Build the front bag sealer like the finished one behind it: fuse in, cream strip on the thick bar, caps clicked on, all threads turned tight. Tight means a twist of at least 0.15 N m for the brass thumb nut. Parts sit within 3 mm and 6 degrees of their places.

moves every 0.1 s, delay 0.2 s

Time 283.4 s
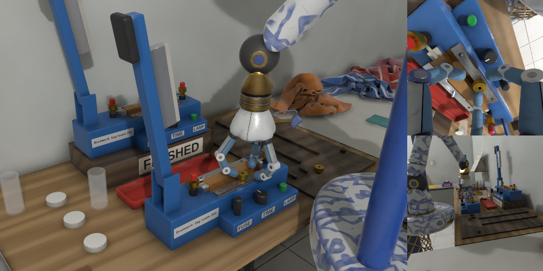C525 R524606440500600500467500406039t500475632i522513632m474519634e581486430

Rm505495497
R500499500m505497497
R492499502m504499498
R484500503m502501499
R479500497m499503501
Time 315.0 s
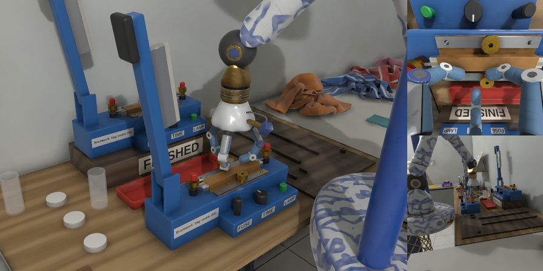C525 R515606451500600500402500481037t500474633i525511632m478514633e573490433

R484501486i489508500
R496500476i495503499
R506499480i499501500
R512498494t500505498
R512498508t500505498
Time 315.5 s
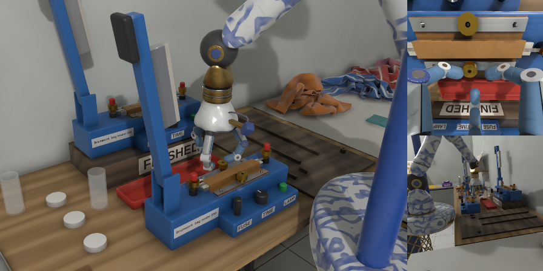C525 R507606449500600500402500481038t500470634i522513633m478512633e568492434

Rt500502499
hold
Rt500499500
hold
hold
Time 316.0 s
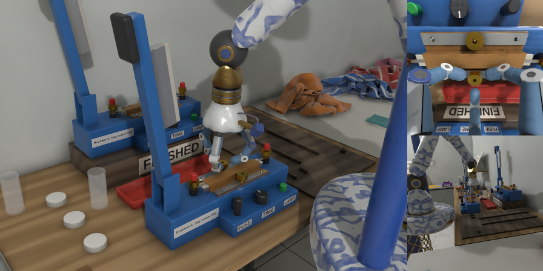C525 R511606448500600500402500481035t500475632i522513633m478512633e571491433

Rt500503500i497498500m503499500
Rt500505500i496497500m505498500
Ri496497500m505498500
Rt500504501i495498500m505497500
Ri495498500m505497500
Rt500503500i495498500m505497500
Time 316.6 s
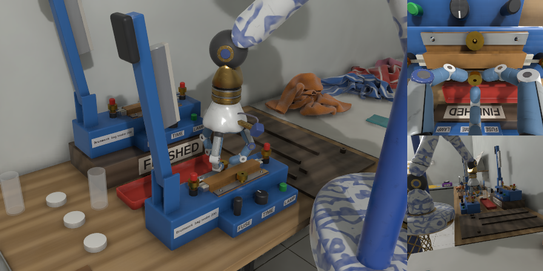C525 R511606448500600500402500481026t500479632i518510633m482511633e571491433

Rt500504500i496497500m505497500
Rt500505499i500500499m500500499
Rt500504500i500500499m500500499
Rt500502498i495497497m506497496
R500500500500502500500i493496497m508495496
R500500501500509500500t500502498
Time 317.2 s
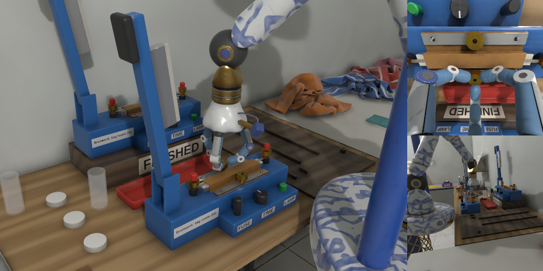C525 R511606448500600500402500481018t500484633i515509633m485509633e571491433

R501500501500516500500
R501500500500519500500m506496496
R501500500500519500500t500503498i492498496
R501500500500519500500m506493496
R501501500500520500500t500504497i491498495m506492494
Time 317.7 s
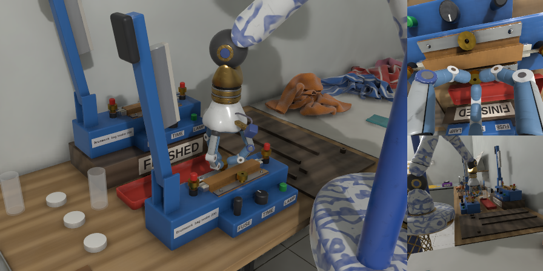C525 R511606448500600500400500502016t500483632i515507633m487510633e571490432

R500501500500520500500
R500501500500519500500t500505497i489499494m507490494
R501501500500519500500t500506497i487500494m507489494
R501501500500518499500i486500493m507489493
R501501501500514499500t500507496i485500492m508488492
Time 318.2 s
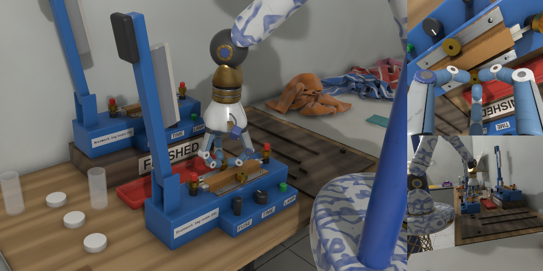C525 R511605448500600500407500537017t500483632i516505633m488510633e570490430

R501501501500509500500i484500492m509487492
R501501501500507500500t500508495i483501491m509486491
R501501501500507500500i482501490
R501501501500507500500t500509495i481501490m510485490
R501501501500507500500t500509494i480501489m510484489
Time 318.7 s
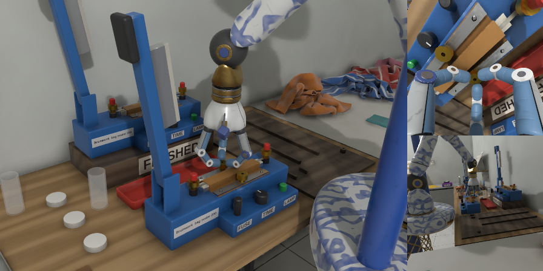C525 R511605448500600500418500558017t500483632i516504633m488511633e570490429

R500501501500507500500
R501501501500506500500
R500500500500499500500
Ri479502488m510483489
hold
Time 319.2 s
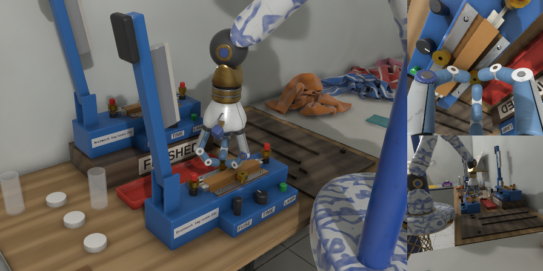C525 R511605448500600500426500567017t500483632i516504633m488511633e570490429

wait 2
Rt500507496i485501492m508488492
Rt500502499i495500498m502496498
Rt500499500i501500500m499500500
Rt500498500i501501500m499501500
Rt500497500i502502500m498501500
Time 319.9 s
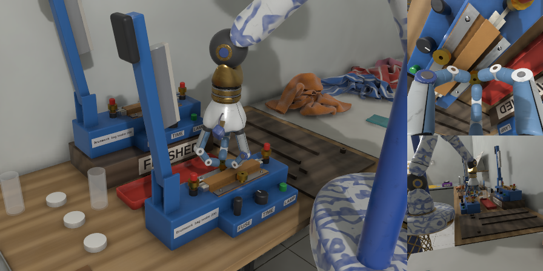C525 R511605448500600500424500564016t500483632i515505633m488510633e570490429

Rt500497500i503502500m497502500
R500499500t500494500i506504500m493503500
Rt500490500i509507500m489504500
Rt500490500i509508500m489504500
Rm492503500
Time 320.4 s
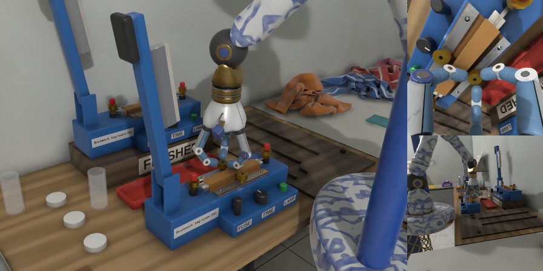C525 R511605448500600500424500565028t500477633i520508633m483513633e570490429

hold
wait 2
Ri500501499
R501497501
R503487503i500501500
R508478508
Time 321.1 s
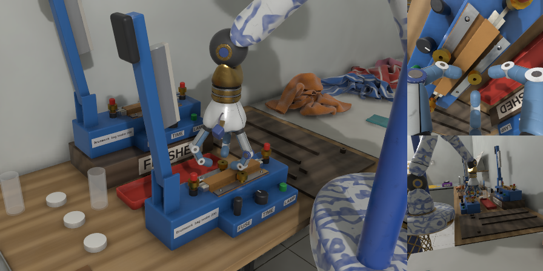C525 R511605448500600500424500565047t500469633i527515633m473516633e570490429

R520478520
R530480531
R535480535
R536479536
R537479537
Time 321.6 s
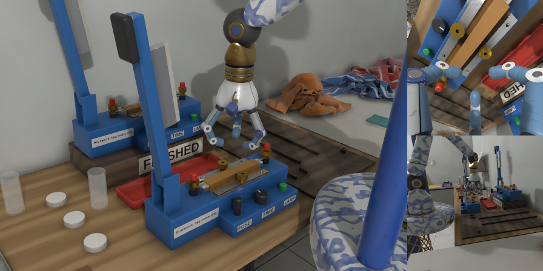C525 R519596457500600500424500565047t500469633i528516633m473516633e579486427

R536480537
R534481535
R529483530500500500500
R522488522
R515493515
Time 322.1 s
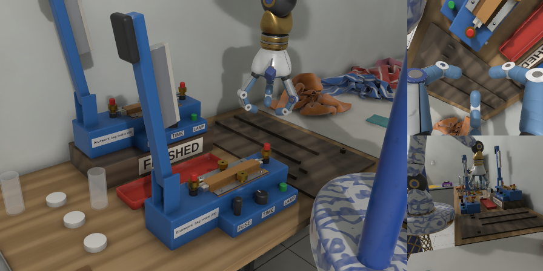C525 R539584478500600500424500565047t500469633i528516633m473516633e589484427

R507497507
hold
hold
R500500500
hold
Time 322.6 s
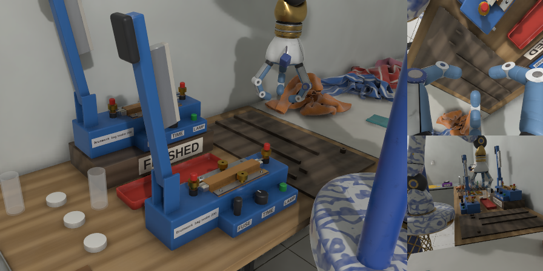C525 R546580485499600500424500565047t500469633i528516633m473516633e591484427

hold
hold
hold
hold
hold
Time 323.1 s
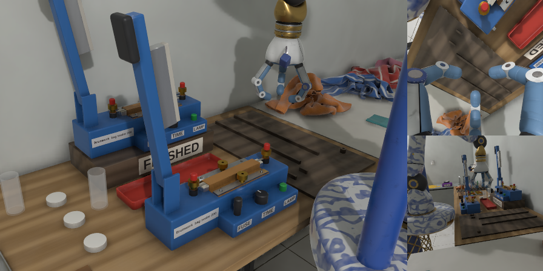C525 R546580485500600500424500565047t500469633i528516633m473516633e591484427

hold
hold
hold
hold
hold
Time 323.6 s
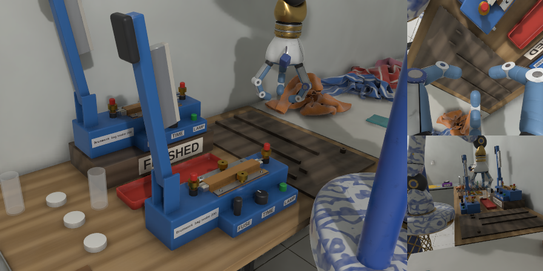C525 R546580485500600500424500565047t500469633i528516633m473516633e591484427

done
